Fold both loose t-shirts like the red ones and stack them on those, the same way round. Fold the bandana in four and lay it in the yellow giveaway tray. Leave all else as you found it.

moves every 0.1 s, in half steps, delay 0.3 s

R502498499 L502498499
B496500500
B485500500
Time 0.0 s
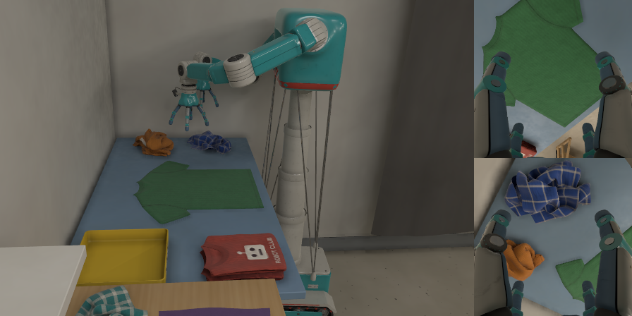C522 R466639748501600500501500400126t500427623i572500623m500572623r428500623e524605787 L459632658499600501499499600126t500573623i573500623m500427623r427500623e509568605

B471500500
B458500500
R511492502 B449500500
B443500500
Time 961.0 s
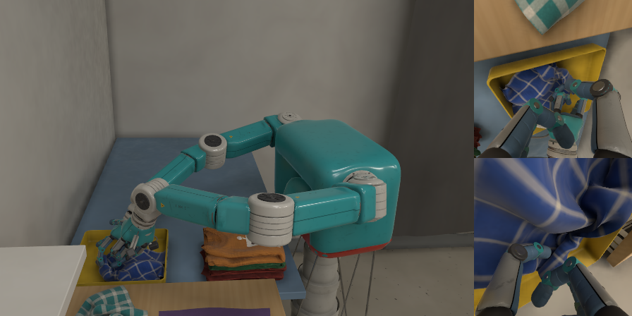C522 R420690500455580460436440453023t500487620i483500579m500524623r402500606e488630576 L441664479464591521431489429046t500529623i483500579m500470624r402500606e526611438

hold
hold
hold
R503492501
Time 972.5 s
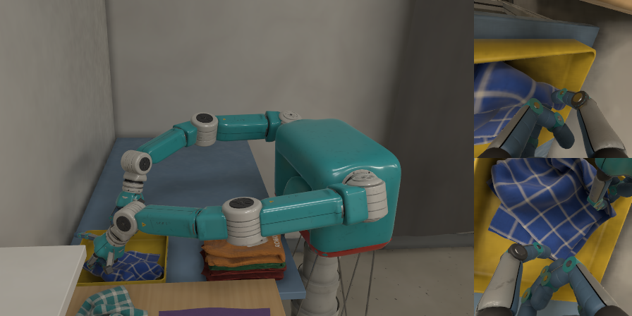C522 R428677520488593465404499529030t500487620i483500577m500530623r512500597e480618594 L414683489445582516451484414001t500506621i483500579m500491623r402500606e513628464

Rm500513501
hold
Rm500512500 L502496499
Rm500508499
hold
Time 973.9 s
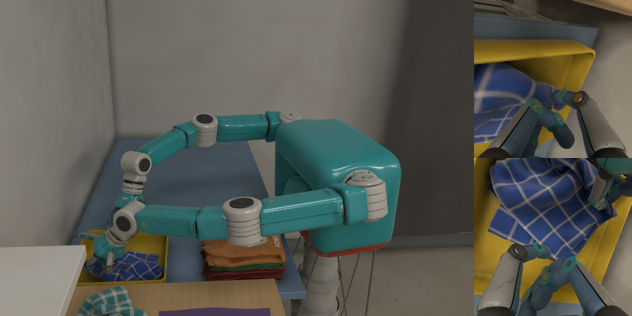C522 R428678520488593465404499529046t500487620i483500577m500546623r512500597e480618594 L414683489445582516451484414001t500506621i483500579m500491623r402500606e513628464

R488520496497510503500e503512490
R487522494497512503500e504512488 Le496494501
R487522494494512502500e504514488
R486522497494512502500e505518490 L500492500500500500500
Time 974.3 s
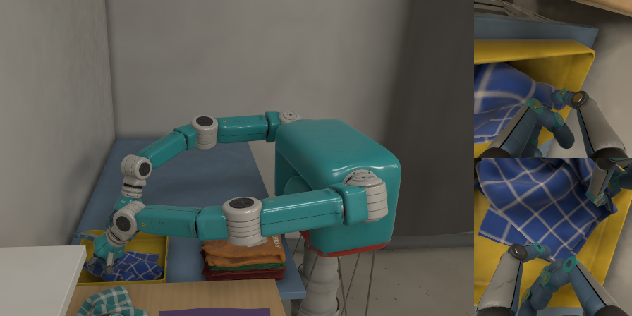C522 R425682519484592464406498535046t500487620i483500577m500546623r512500597e480621593 L414683489445582516451484414001t500506621i483500579m500491623r402500606e513629464

R489522498497512503500 L503498501
R490520495497510503500
R490514495497508503500
R493510498496506501500
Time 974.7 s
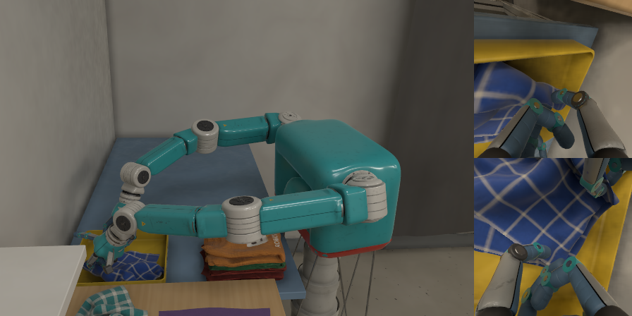C522 R422687518479590462410497543046t500487620i483500577m500546623r512500597e481624590 L414683489445582516451484414001t500506621i483500579m500491623r402500606e513628464

R499504498
R500500500
hold
hold
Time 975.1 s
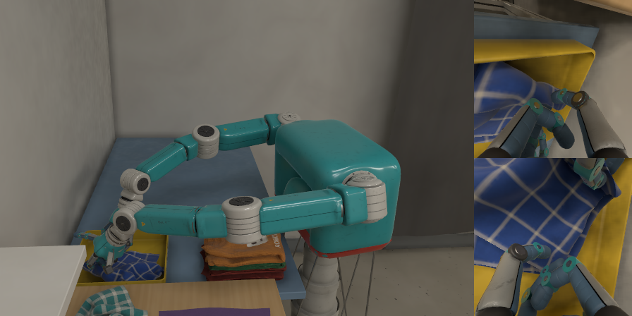C522 R420690517476589462412497548046t500487620i483500577m500546623r512500597e482627589 L414683489445582516451484414001t500506621i483500579m500491623r402500606e513628464

R501500502
R499504503
R498508501
R498510501
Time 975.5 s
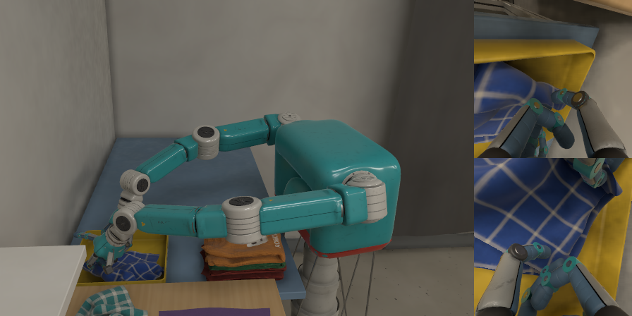C522 R419691517476589462412497548046t500487620i483500577m500546623r512500597e482627588 L414683489445582516451484414001t500506621i483500579m500491623r402500606e513628464

R501510502
R501506502
R500504500
R502502499
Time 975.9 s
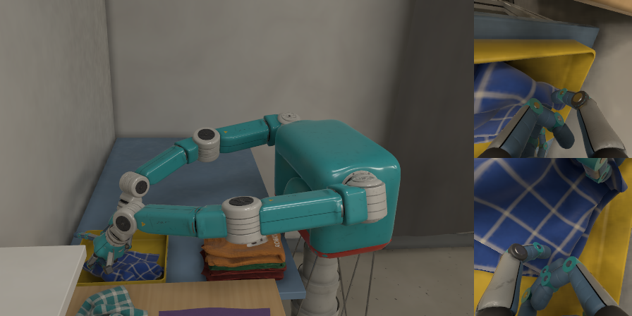C522 R419694517476589462412497548046t500487620i483500577m500546623r512500597e483630587 L414683489445582516451484414001t500506621i483500579m500491623r402500606e513628464

hold
hold
hold
R501500502
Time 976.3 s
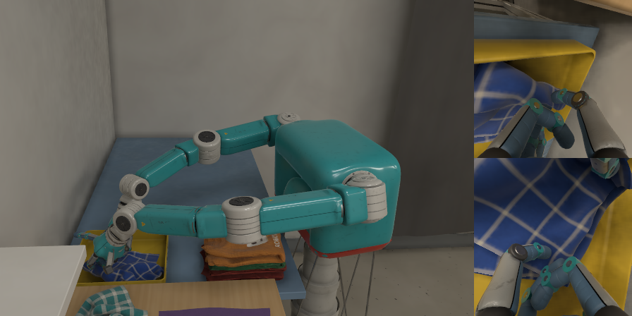C522 R419695517476589461412497548045t500488620i483500577m500546623r512500597e483630586 L414683489445582516451484414001t500506621i483500579m500491623r402500606e513628464

Rm500500501
hold
Rm500501501
hold
hold
hold
Rm500501500
Rm500487500
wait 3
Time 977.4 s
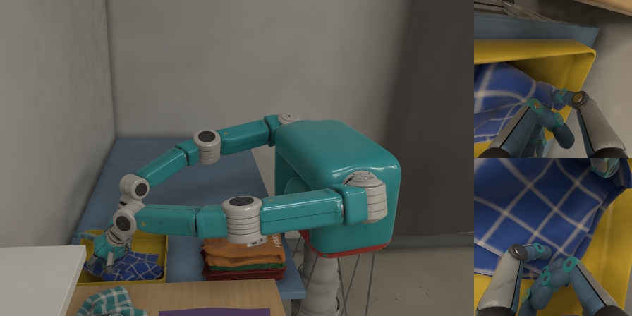C522 R418695517475589462412496548044t500488620i483500577m500545624r512500597e483630586 L414683489445582516451484414001t500506621i483500579m500491623r402500606e513628464

hold
hold
hold
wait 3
Rm500491501
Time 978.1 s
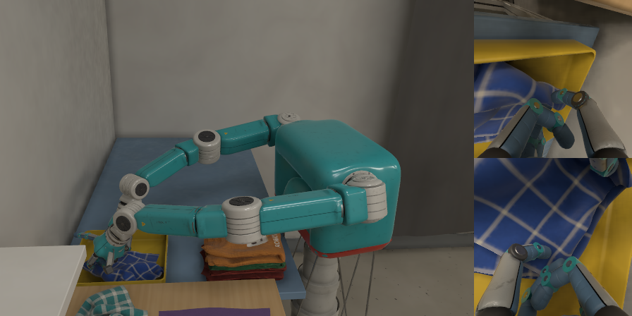C522 R418695518475589462412496548036t500487620i483500577m500537624r512500597e483630586 L414683489445582516451484414001t500506621i483500579m500491623r402500606e513628464

Rm500492501
hold
hold
hold
R506504498499500498500
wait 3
R508502499503500501500
R508500499504502505500
hold
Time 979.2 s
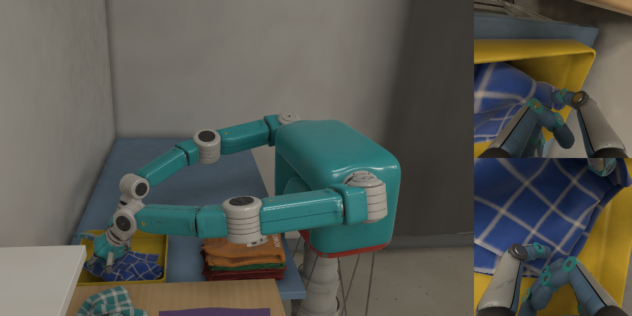C522 R418694518475589462413496549032t500487620i483500577m500533625r512500597e483630586 L414683489445582516451484414001t500506621i483500579m500491623r402500606e513628464

Rm500496500
Rm500495500
Rm500494500
Rm500492498
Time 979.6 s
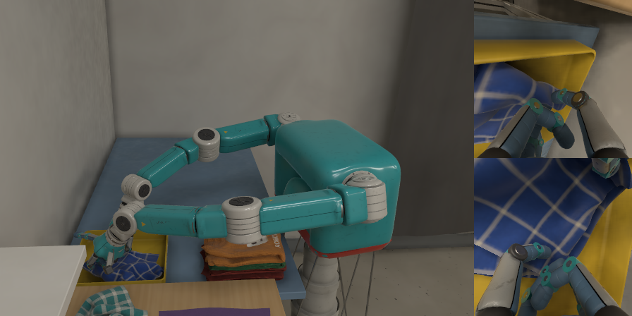C522 R418694518472589464413493549030t500488620i483500577m500531625r512500597e482629588 L414683489445582516451484414001t500506621i483500579m500491623r402500606e513628464

Rm500488497
hold
Rm500492498
hold
hold
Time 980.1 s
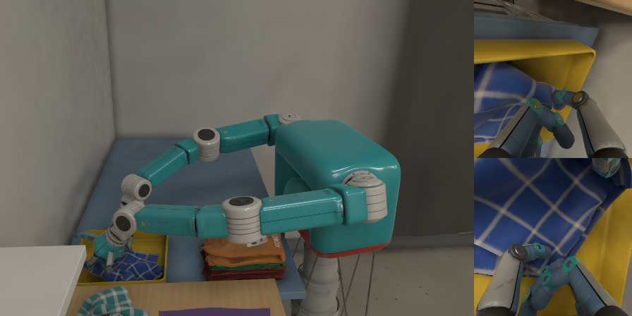C522 R419695518472589464413493549023t500488620i483500577m500524624r512500597e482629588 L414683489445582516451484414001t500506621i483500579m500491623r402500606e513628464

Rt500499501
Rt500498501
Rt500498502
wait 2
Rt500498501m500493500
hold
Rm500493500
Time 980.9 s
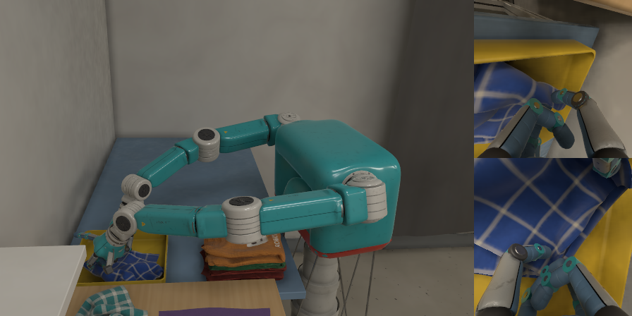C522 R419694518472589464413493549016t500488621i483500577m500517622r512500597e482629588 L414683489445582516451484414001t500506621i483500579m500491623r402500606e513628464

Rm500493500
Rm500493500
Rm500493499
Rm500491498
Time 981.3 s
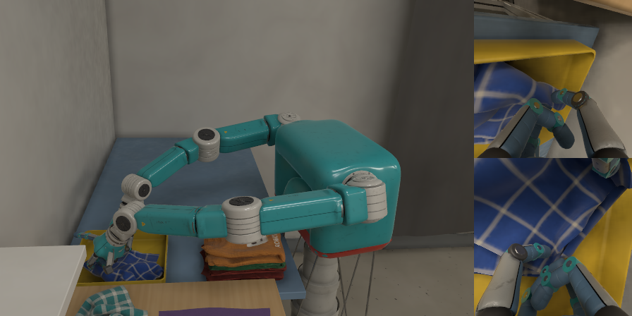C522 R419694518472589464413493549012t500487621i483500577m500512624r512500597e482629588 L414683489445582516451484414001t500506621i483500579m500491623r402500606e513628464

Rm500490497
Rm500490496
Rm500495497
Rm500501499
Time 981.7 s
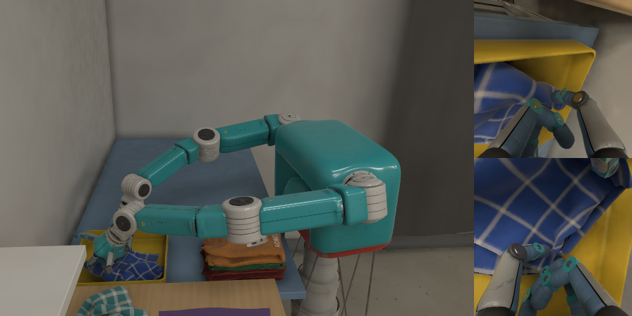C522 R418694518472589464413493549007t500486621i483500577m500507624r512500597e482629588 L414683489445582516451484414001t500506621i483500579m500491623r402500606e513628464

Rm500503500
hold
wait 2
Rt500504501m500496497
Rt500512498m500494495
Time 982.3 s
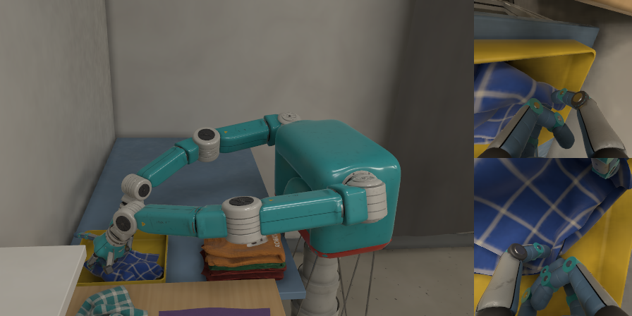C522 R419694517472589463413493549006t500487621i483500577m500506623r512500597e482629588 L414683489445582516451484414001t500506621i483500579m500491623r402500606e513628464

Rt500511498m500494495
Rt500509498
R500500500501500502500t500509495
Rt500507495
Rt500506496
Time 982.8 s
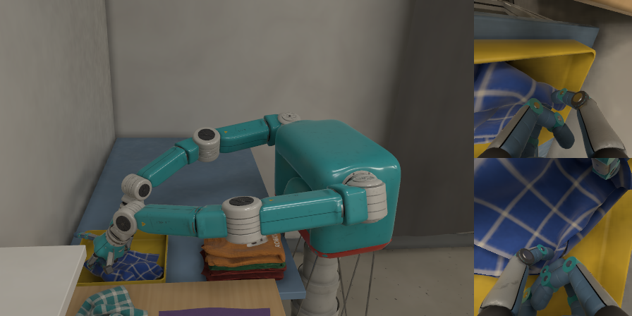C522 R419694517472589463413493549001t500493622i483500577m500508622r512500597e482629588 L414683489445582516451484414001t500506621i483500579m500491623r402500606e513628464

Rt500507495
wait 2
R503492501
R503484503
R501476502t500507495
R501472502
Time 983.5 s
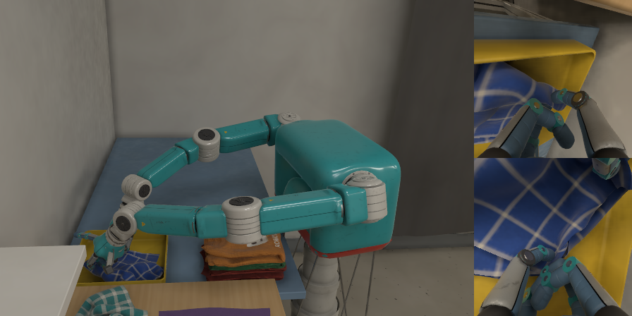C522 R419694517472589464413493549001t500494621i483500577m500508622r512500597e482629587 L414683489445582516451484414001t500506621i483500579m500491623r402500606e513628464

R503470501
R503468503
R503468503
R501470502
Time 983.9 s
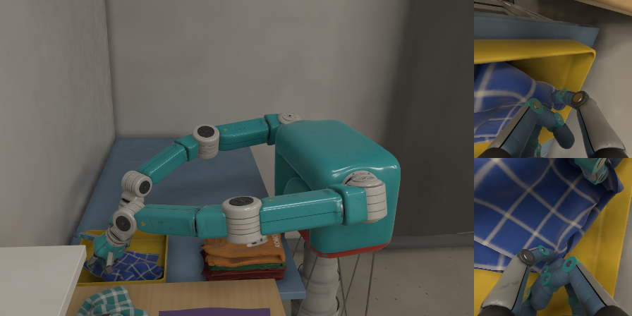C522 R419691518472589464413492549000t500494620i483500577m500508622r512500597e482626589 L414683489445582516451484414001t500506621i483500579m500491623r402500606e513628464

R503476501t500507496
R503480501
hold
Rt500506497
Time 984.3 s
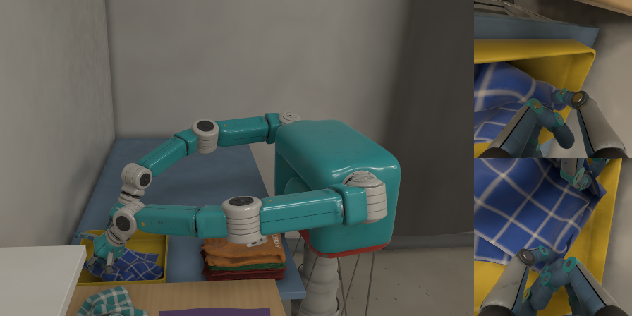C522 R419684518472589464413492549000t500495620i483500577m500508622r512500597e481622591 L414683489445582516451484414001t500506621i483500579m500491623r402500606e513628464

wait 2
R503496501t500505498
R503492501t500505497 L503492501
R505484502500498500500t500506495 L507486502500502500500
R507478502501496502500t500506496 L511478500498504501500
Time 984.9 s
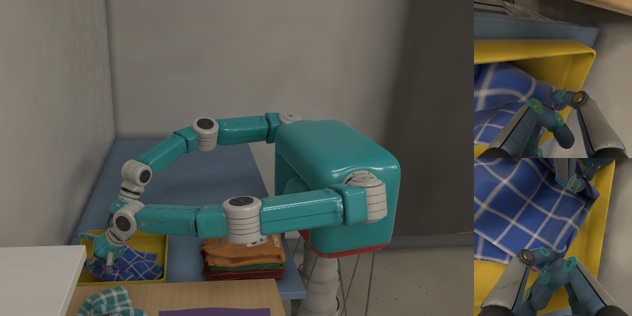C522 R419683518472589464413493549000t500495621i483500577m500509622r512500597e480621591 L414683489445582516451484414001t500506621i483500579m500491623r402500606e513628464

R507474502501496502500t500506496 L513474499498506501500
R510472503501496502500t500507495e497478510 L513472501499506498500
R510468505501494502500e499470513 L513468501499506498500
R512464504501492502500 L516464502497508499500
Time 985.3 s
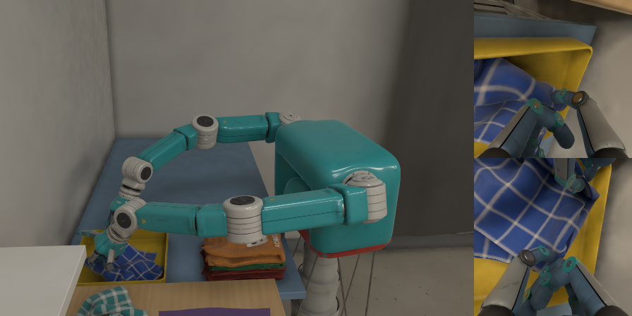C522 R420679518472589464412492547000t500495621i483500577m500509622r512500597e480618593 L415679490445582517449483416001t500505621i483500579m500491623r402500606e514625461

R515464505503492501500 L520464503497508499500
R517462504503494501500 L523462504497510499500
R519458505503494501500 L525458503497510499500
R521456505503492501500 L527456504497512499500
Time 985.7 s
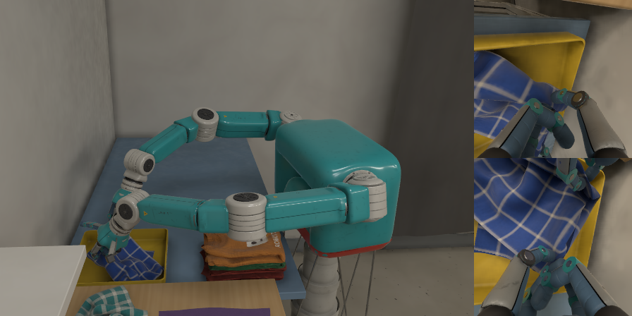C522 R422673519473589463410490543000t500495620i483500577m500509622r512500597e479612596 L419673490447583519444483419001t500505621i483500579m500491623r402500606e515620457

R522454507503490503500 L530454505497514499500
R524450506503488503500 L532452505497514499500
R526446507503488503500t500506496 L534448506497516497500
R531446507504488500500 L540446508497518497500
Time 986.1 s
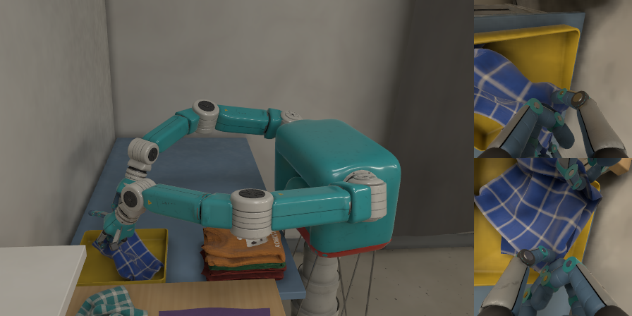C522 R426665520474589463408489538000t500495620i483500577m500509622r512500597e479608599 L424665491449583521438482424001t500505621i483500579m500491623r402500606e517616452

R532444511506488500500 L542442509497520497500e521460477
R536444510506486500500t500506497 L544444509497520497500
R538444509504486500500e510460515 L547444510497520497500
R538448509505486502500 L547448510497520497500
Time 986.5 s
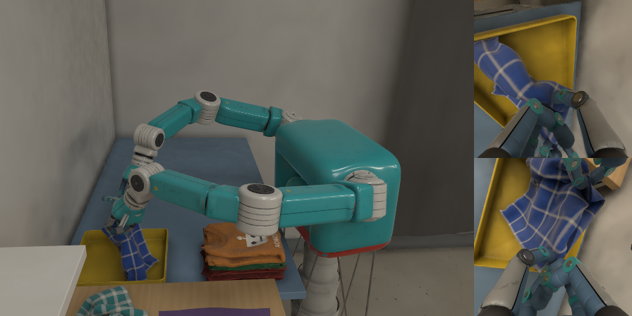C522 R432653522476590464405486528000t500495620i483500577m500509622r512500597e480599604 L433653492454585526427481434001t500505621i483500579m500491623r402500606e521608445

R540450510505488502500t500505497 L547450510497518499500
R540456510504490500500t500505498 L547456510496516500500
R540462510503490501500t500505497 L547460510496514500500
R538466509503492501500t500506496 L547466510497512499500
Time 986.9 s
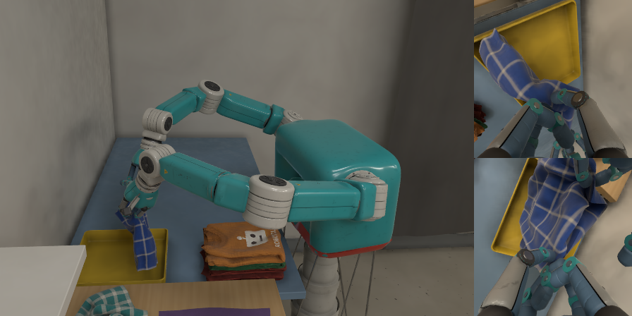C522 R439643523479591465403484519000t500495621i483500577m500509622r512500597e482592607 L441643494459586530419480444001t500505621i483500579m500491623r402500606e524603442

R539470511502492499500 L545470510497510499500
R538472509502492499500 L542472509496508500500
R538474509501494502500 L540474510496508501500e519478488
R536478510501496502500 L540478508498508501500
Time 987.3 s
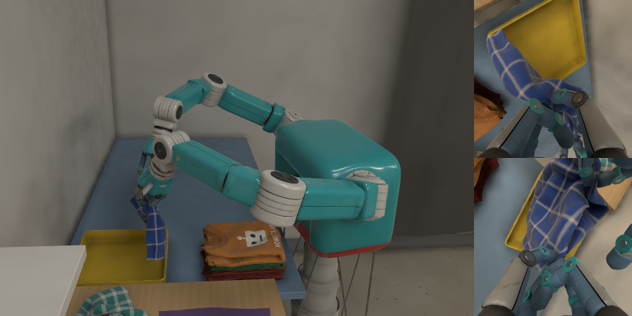C522 R449635526481592466402484511000t500495621i483500577m500509622r512500597e484586612 L452635496462587531414479454001t500505621i483500579m500491623r402500606e530598437

R535480508501496502500t500506496 L540480508498506501500
R533482507502496499500e509482512 L535482508498506501500
R531486507502496499500e508482510 L531486507
R528488506501496502500t500506495 L528488506499504498500
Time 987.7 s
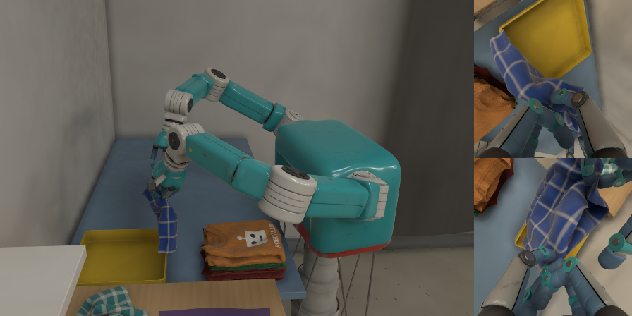C522 R456630527481592466402482507000t500495621i483500577m500509622r512500597e486582615 L461631498463588531412477459001t500505621i483500579m500491623r402500606e534594434

R524490506 L526488507
R517492506500498500500 L519492505498502501500
R510494503
hold
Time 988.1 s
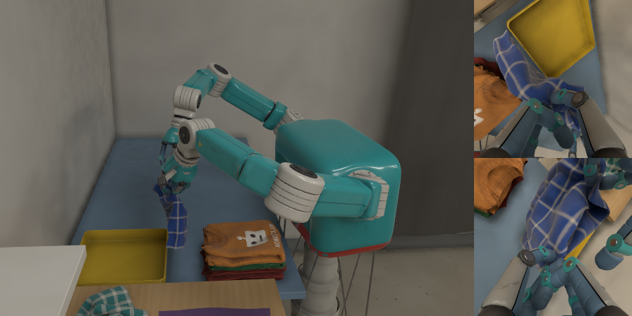C522 R461628528481592466402482505000t500495620i483500577m500509622r512500597e487580617 L466629499465588531410477462001t500505621i483500579m500491623r402500606e536592433

L502496499
Rt500506497
L503496501
hold
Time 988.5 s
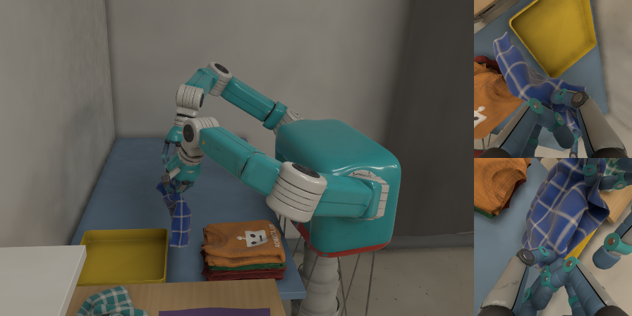C522 R463628529482592466402482504000t500495620i483500577m500509622r512500597e487579618 L468628500464588531410477463001t500505621i483500579m500491623r402500606e536592432

Rt500505497
Rt500505498
hold
Rt500504498
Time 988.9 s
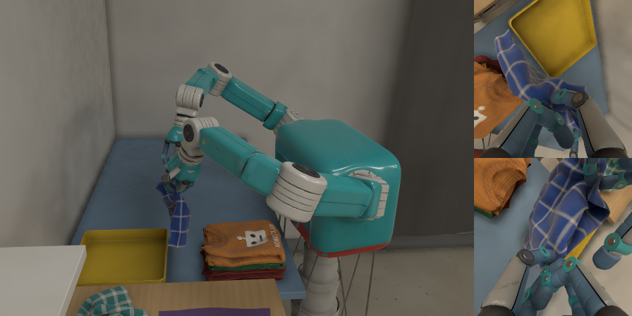C522 R463628529482592466402482504000t500495620i483500577m500509622r512500597e487579618 L468628500464588531410477463001t500505621i483500579m500491623r402500606e536592432

hold
Rt500506496
hold
hold
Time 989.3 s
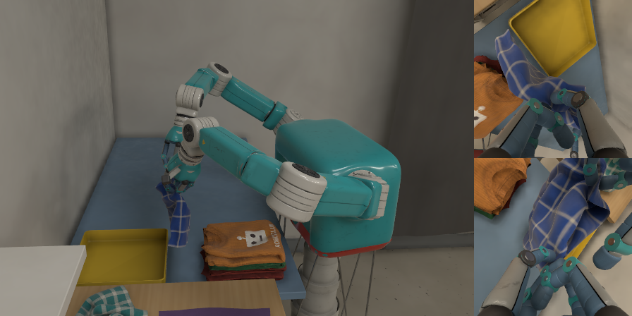C522 R463628529482592466402482504000t500495621i483500577m500509623r512500597e487579618 L468628500464588531410477463001t500505621i483500579m500491623r402500606e536592432

Rt500506496
hold
hold
hold
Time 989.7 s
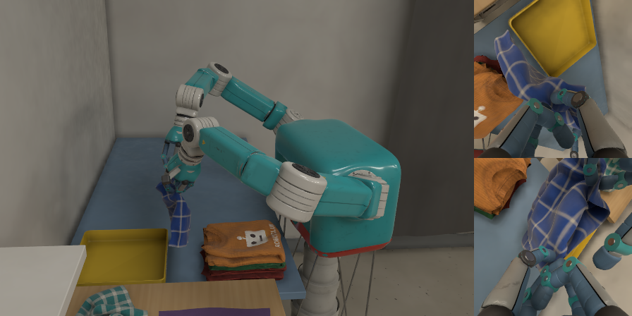C522 R463628529482592466402482504000t500496620i483500577m500509623r512500597e487579618 L468628500464588531410477463001t500505621i483500579m500491623r402500606e536592432

hold
hold
L503498501503494503500
R504498500 L504500500506488504500
